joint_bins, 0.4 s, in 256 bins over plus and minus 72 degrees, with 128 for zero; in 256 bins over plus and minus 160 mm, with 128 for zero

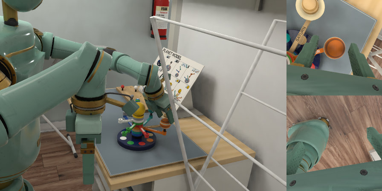R joints 139 88 -109 134 150 -128 93, 338 -367 245, 0 0 -100, 0 -100 0, 110. L joints 90 9 -82 81 91 -123 -39, 609 52 143, 43 25 -87, 51 -86 0, 54. Torso joints 251. Base. Camera 353 -890 601, 16 92 -36, 99 -15 7

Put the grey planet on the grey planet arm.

128 128 128 128 128 128 128 255 132 152 131 151 140 121 131 118 128 128 128 128
